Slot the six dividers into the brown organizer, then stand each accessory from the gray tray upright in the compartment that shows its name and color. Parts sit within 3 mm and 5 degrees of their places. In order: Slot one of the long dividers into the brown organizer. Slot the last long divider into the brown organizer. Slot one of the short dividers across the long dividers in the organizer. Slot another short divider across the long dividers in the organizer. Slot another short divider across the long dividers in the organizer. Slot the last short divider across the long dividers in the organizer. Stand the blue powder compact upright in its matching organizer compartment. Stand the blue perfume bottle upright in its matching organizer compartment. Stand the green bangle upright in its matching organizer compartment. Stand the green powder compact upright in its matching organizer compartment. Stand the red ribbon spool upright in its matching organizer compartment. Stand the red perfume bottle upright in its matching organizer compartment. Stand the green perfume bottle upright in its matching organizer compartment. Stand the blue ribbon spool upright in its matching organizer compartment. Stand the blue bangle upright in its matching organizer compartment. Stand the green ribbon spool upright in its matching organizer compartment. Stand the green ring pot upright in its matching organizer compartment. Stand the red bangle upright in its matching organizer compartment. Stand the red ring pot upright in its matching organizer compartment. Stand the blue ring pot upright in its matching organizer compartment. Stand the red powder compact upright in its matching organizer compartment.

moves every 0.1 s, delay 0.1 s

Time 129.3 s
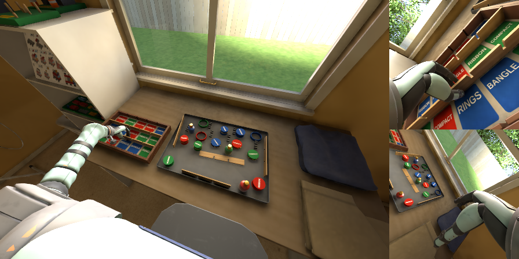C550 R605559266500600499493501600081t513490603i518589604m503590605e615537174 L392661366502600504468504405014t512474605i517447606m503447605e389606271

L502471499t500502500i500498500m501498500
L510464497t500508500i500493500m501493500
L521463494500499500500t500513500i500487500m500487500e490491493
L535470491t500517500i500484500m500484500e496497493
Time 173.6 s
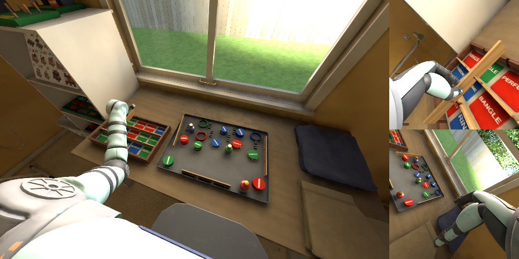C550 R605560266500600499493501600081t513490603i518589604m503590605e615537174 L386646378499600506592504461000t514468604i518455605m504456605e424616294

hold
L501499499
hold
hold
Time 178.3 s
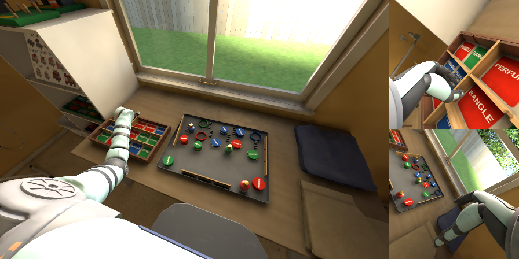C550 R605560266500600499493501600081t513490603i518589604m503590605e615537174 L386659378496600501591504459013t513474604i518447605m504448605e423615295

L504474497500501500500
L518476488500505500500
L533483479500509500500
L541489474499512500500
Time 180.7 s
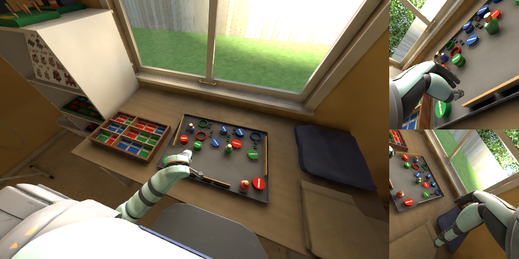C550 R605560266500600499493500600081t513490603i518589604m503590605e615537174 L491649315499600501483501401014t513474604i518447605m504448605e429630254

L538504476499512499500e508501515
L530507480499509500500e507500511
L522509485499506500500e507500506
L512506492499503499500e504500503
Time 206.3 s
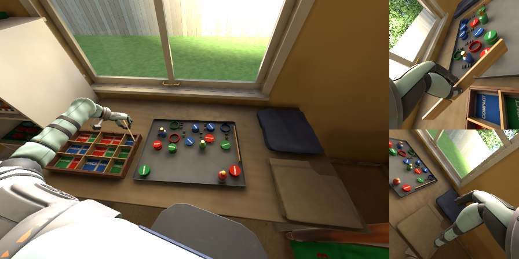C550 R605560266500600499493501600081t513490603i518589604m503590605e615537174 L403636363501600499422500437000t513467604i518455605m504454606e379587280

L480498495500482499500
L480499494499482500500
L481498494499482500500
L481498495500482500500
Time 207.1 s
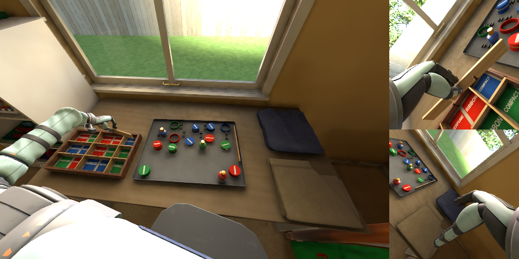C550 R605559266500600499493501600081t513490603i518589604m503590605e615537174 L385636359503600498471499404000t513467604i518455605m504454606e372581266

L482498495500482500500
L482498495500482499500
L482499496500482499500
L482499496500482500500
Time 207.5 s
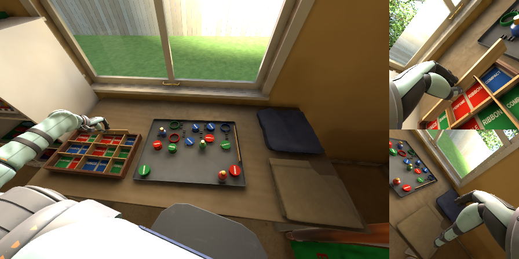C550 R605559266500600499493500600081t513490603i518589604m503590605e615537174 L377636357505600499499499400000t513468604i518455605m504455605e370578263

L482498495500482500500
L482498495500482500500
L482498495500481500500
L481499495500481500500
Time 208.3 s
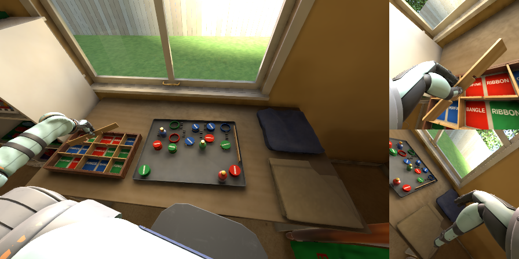C550 R605559266500600499493501600081t513490603i518589604m503590605e615537174 L361636353505600503552500414000t513468604i518455605m504455605e370578259

L481499495500482500500
L481499495500482500500
L480499495500481500500
L480500495500481500500
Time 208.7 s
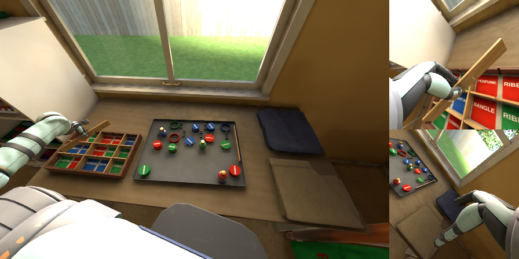C550 R605559266500600499493500600081t513490603i518589604m503590605e615537174 L352636351505600504574499432000t513468604i518455605m504455605e370580260

L480501495500482501500
L479500495500482501500
L479501494501482500500
L478502494501482500500
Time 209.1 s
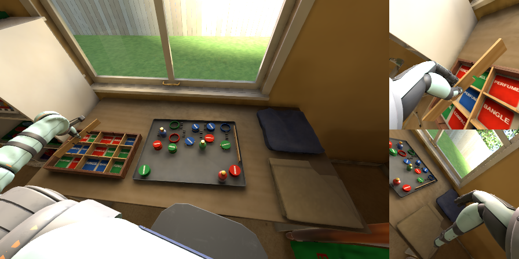C550 R605559266500600499493500600081t513490603i518589604m503590605e615537174 L344637350504600506588499452000t513468604i518455605m504455605e371581262

L477504494500482500500
L476507494500482500500
L476510494500483501500
L480516495500486501500
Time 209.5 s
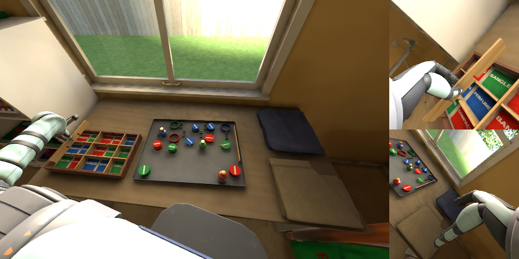C550 R605559266500600500493500600081t513490603i518589604m503590605e615537174 L332641347502600507598499481000t513468604i518455605m504455605e374584268

L486519496500490501500
L493512498
hold
hold
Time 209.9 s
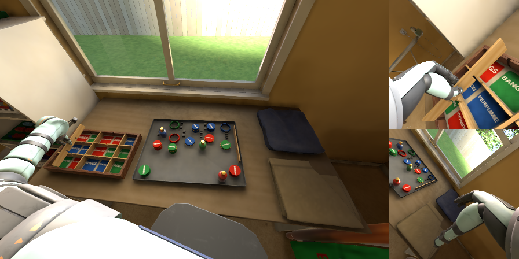C550 R605559266500600499493501600081t513490603i518589604m503590605e616537174 L328647346501600507599500490000t513468604i518455605m504455605e376587271

hold
hold
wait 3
L502503501500500505500
L503507502499500509500
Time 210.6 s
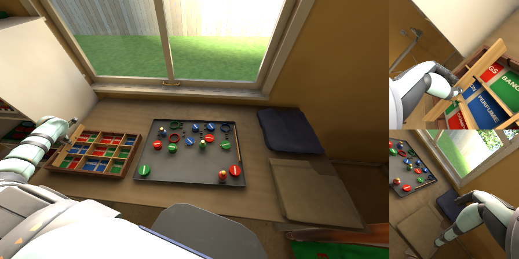C550 R605559266500600499493501600081t513490603i518589604m503590605e615537174 L328647346498600507599503490000t513468604i518455605m504455605e376588271

L502506502499501506500
L501503500
L500502499500500501500
L500502499
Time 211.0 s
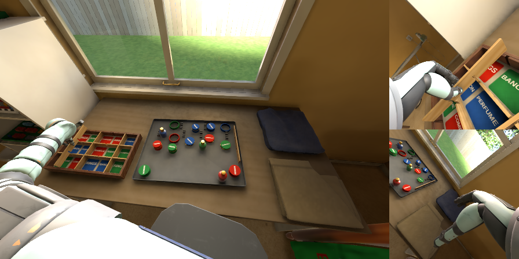C550 R605559266500600499493501600081t513490603i518589604m503590605e615537174 L328650347492600506599508489000t513468604i518455605m504455605e377589272

L501503499
L501504499
L500502499
hold
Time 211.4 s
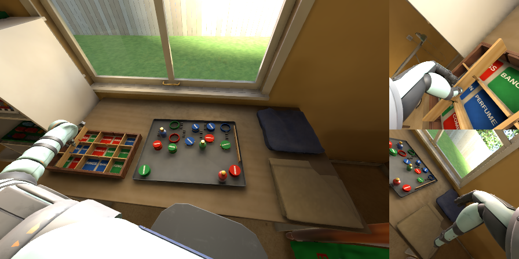C550 R605559266500600499493501600081t513490603i518589604m503590605e615537174 L328652346492600506599509489000t513468604i518455605m504455605e378590273

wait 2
L500500499499500500500
L500502498
L500503499498500500500
L500502500497500500500
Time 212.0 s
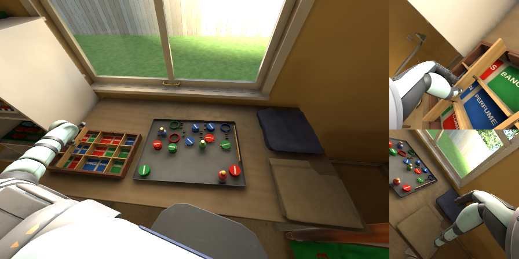C550 R605559266500600499493501600081t513490603i518589604m503590605e615537174 L328653346492600505599508489000t513468604i518455605m504455605e379591274

L500502500497500500500
L500502500
L501501500498500500500
L502501499
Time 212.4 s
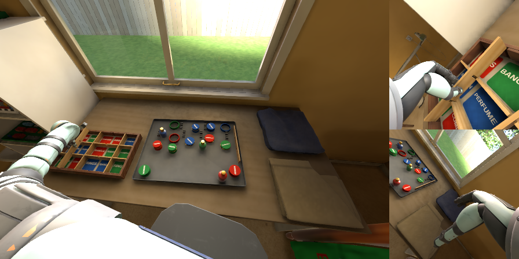C550 R605559266500600499493501600081t513490603i518589604m503590605e615537174 L328655346492600501599508489000t513468604i518455605m504455605e380591276

L501502500498500501500
L500503500
L500503500
L500503500
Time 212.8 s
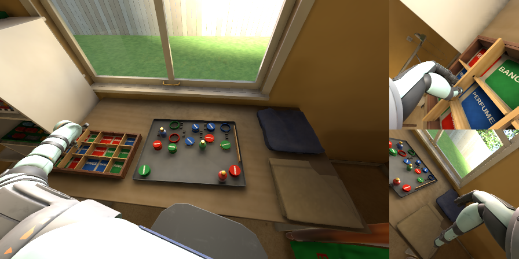C550 R605559266500600499493501600081t513490603i518589604m503590605e615537174 L328656346491600498599508488000t514468604i518455605m504455605e381592277

L500503500500500500500
L500503499
L500503499
L500503500
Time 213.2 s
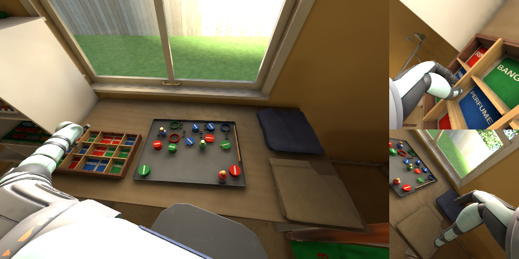C550 R605559266500600499493501600081t513490603i518589604m503590605e615537174 L328659346491600498599508488000t513468604i518455605m504455605e382593279

L500502500
L500501499t501491497i499507497m500504498
Lt500497499i500502499m500501499
Lt500501500i500499500m500499500
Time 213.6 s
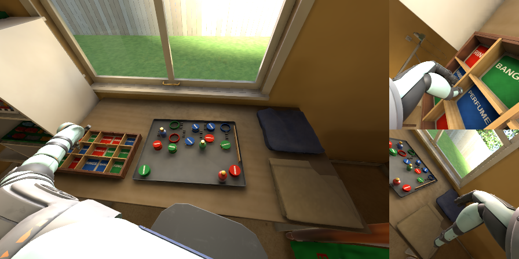C550 R605559266500600499493501600081t513490603i518589604m503590605e615537174 L328660347491600498599508488000t513468604i518455605m504455605e383593279

Lt500501500i500499500m500498500
Lt500502500i500498500m500498500
Lt500502500i500498500m500497500
Lt500504500i500494500m500494500
Lt500504500
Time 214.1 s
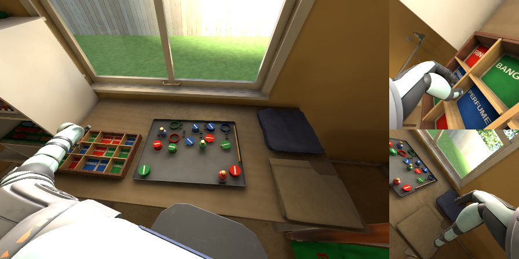C550 R605559266500600499493501600081t513490603i518589604m503590605e615537174 L328660347491600498599508488006t513471604i518452605m503451605e383593279

L501499499t500502500
Lm500499500
Li499500500
Li499500500
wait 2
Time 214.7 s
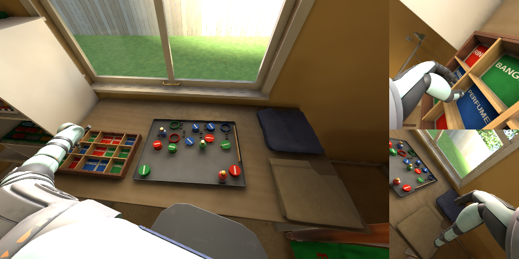C550 R605559266500600499493501600081t513490603i518589604m503590605e615537174 L328660347491600498599508488014t513474604i518448605m503447605e383594279

L500490500
L500481500
L500474499
L500468499
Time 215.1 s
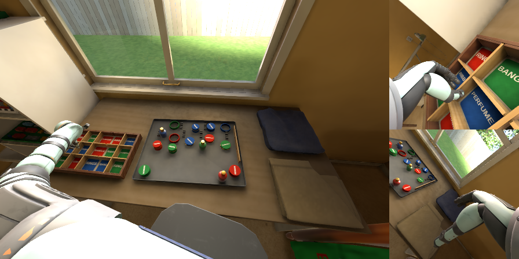C550 R605559266500600499493501600081t513490603i518589604m503590605e615537174 L328654347491600498599508488014t513474604i517448605m503447605e380591277

L501470499
L500476499
L500486499
hold
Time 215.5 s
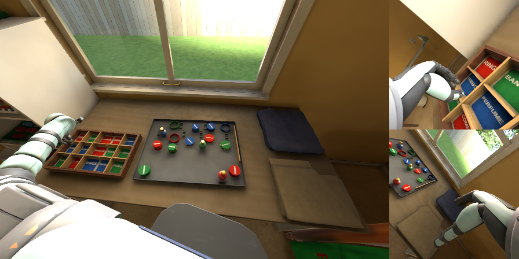C550 R605559266500600499493501600081t513490603i518589604m503590605e615537174 L328644347491600498599508488014t513474604i517448605m503447605e377588274

hold
hold
R501500499 L500497500
R501502499e495493497
R500506499e491490496 Le497501499
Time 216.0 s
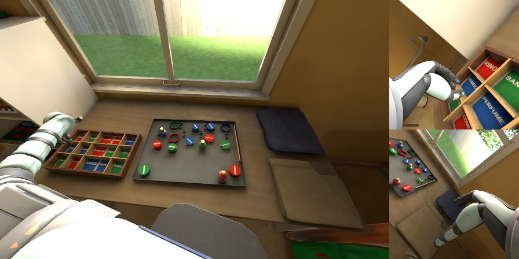C550 R606559266500600500493500600081t513490603i518589604m503590605e615537174 L328644347491600498599508488014t513474604i517448605m503447605e377588274

R500510500e491494497 Le495503498
R500512500e491499498 L500498499e495506497
R501515500e490503498 Le495508497
R501516499e490506498 Le495509497
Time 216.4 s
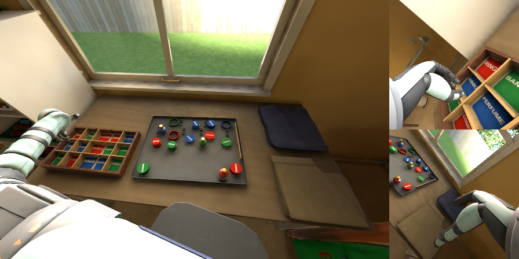C551 R605559264500600499493501600081t513490603i518589604m503590605e611529170 L327638344491600498599508488014t513474604i517448605m503447605e375584271

R501518499e490508499 Le495510497
R500518499e489508500 Le495509498
R501519499e489509500 Le495509498
R501518499e489510500 Le496509498
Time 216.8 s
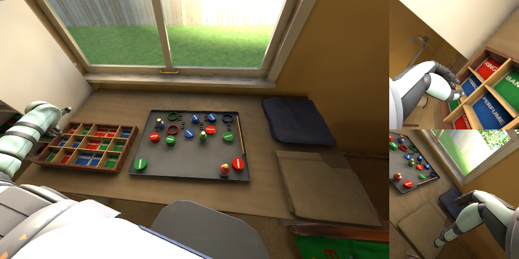C553 R603559260500600499492501600081t513490603i518589604m503590605e605522165 L326629340491600498599508488014t513474604i517448605m503447605e371578266

R500517499e489512501 Le497509499
R500515498e489513501 L501498499e497510499
R500512498e490512501 Le498509499
R501510498e495512501 L500498499e498506500
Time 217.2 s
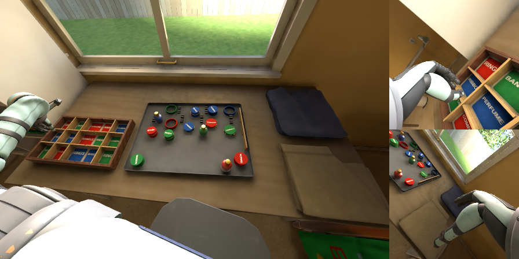C555 R602556255500600499492501600081t513490603i518589604m503590605e597518160 L324618334491600498599508489014t513474604i517448605m503447605e368573259

R501507498e500514500 L500499499e499504501
R500503497e502512500 Le500503501
Re502506500
hold
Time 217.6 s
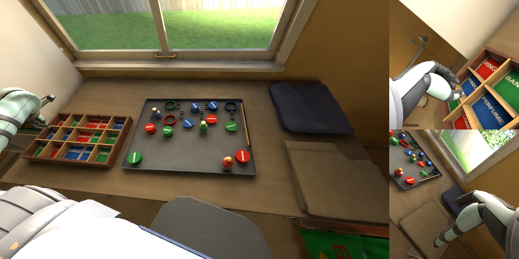C556 R601555253500600500492500600081t513490603i518589604m503590605e597519158 L323615333492600498599508489014t513474604i517448605m503447605e367571257

hold
hold
hold
L514495500500503500500
L529493500500508500500
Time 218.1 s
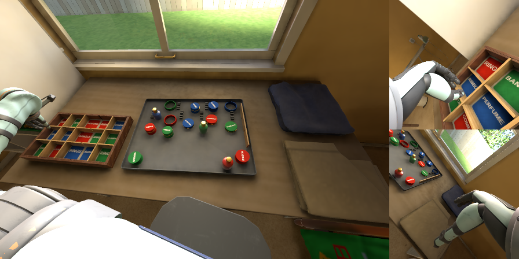C556 R601555253500600499492501600081t513490603i518589604m503590605e597519158 L323615333492600498599508489014t513474604i517448605m503447605e367571257

L540494500500512499500
L548495501500515499500
L552496501500517499500
L553498501500518499500
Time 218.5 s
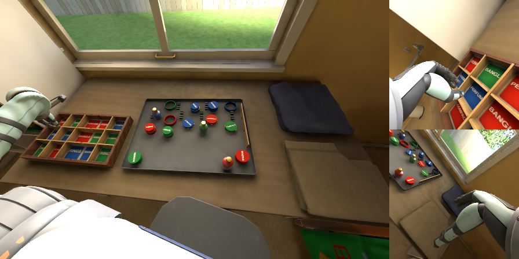C556 R601555253500600499492501600081t513490603i518589604m503590605e597519158 L342613334491600500595508469014t513474604i517448605m503447605e366572251

L552498501500518499500
L550498502500518498500
L548499502499518498500
L548499501499518499500
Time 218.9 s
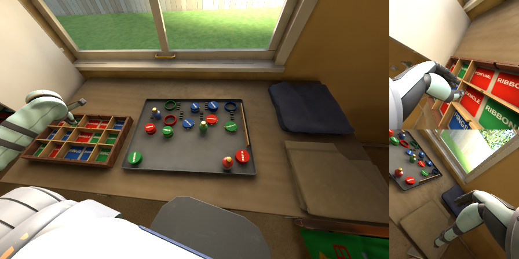C556 R601555253500600499492501600081t513490603i518589604m503590605e597519158 L364613335493600502583507445014t513474604i517448605m503447605e366572249

L547499501500519499500e500497504
L546499501500519498500
L544498501499519499500
L543498501500518499500
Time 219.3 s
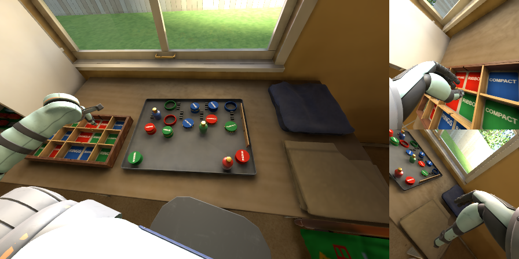C556 R601555253500600499492501600081t513490603i518589604m503590605e597519158 L384613336494600503565506424014t513474604i517448605m503447605e366571251

L543499501500518499500
L543499501499519499500
L542498501499519498500
L542498501500518498500
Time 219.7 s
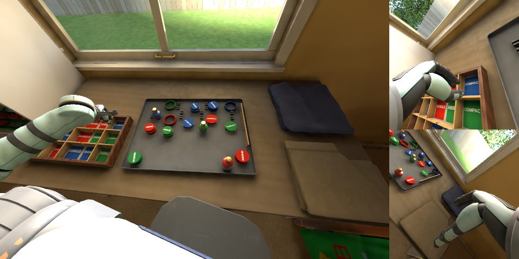C556 R601555253500600499492501600081t513490603i518589604m503590605e597519158 L403613337495600504542506409014t513474604i517448605m503447605e367571257

L542498502500518499500
L541499502499519499500
L541498501499519499500
L541498501500519499500
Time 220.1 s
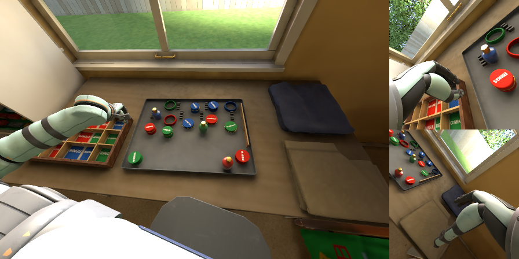C556 R601555253500600499492501600081t513490603i518589604m503590605e597519158 L421613338497600504516504401014t513474604i517448605m503447605e369570266

L540498501500519499500
L540498501499518499500
L541499501499518499500
L541499501500519499500
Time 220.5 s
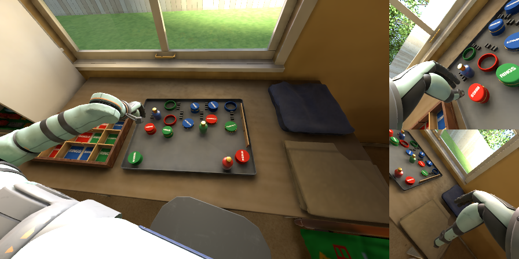C556 R601555253500600499492500600081t513490603i518589604m503590605e597519158 L438613339498600504489503401014t513474604i517448605m503447605e373573276

L541498501500519499500
L541498501499519499500
L541498501499519499500e522518523
L541498502500518499500
